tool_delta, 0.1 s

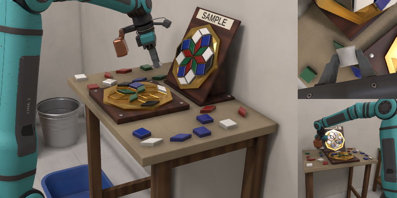R 35 501 1508, 31 95 -1, -3 0 -100, 37. Camera 579, 1 40 92, 100 -1 0

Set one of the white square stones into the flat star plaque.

R487582496501500494490
